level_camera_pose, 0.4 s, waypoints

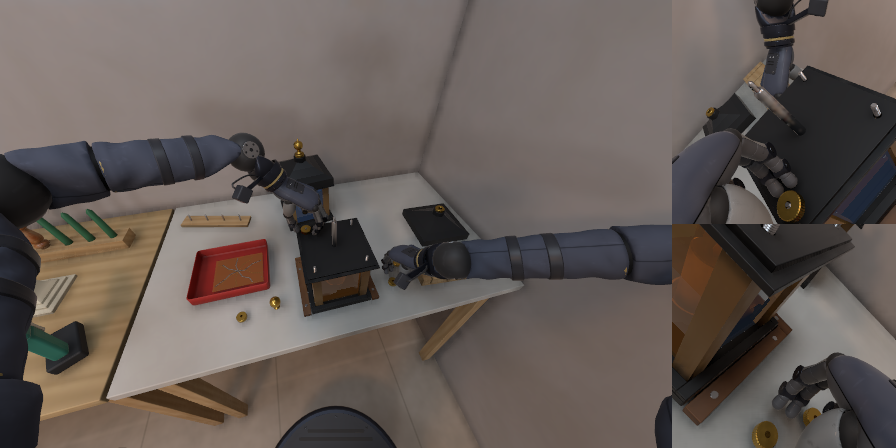R 164 550 347, 0 100 0, -45 0 89, 37, tips 14 21 125, 23 72 126, 6 73 125, -10 41 65, -21 39 59. L -76 412 400, -1 100 0, -100 0 3, 31, tips 15 -24 125, 24 -70 125, 6 -70 126, -10 -40 66, -22 -39 59. Base. Head 0 45. Camera 590, 0 70 71, 100 0 0
R541638337500600500455500589037t500500500i500500500m500500500r500500500l500500500 L481603350499600500400500503031t500500500i500500500m500500500r500500500l500500500 B500500500 E500500

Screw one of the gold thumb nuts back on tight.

L481603350500600500415500448031m500500499
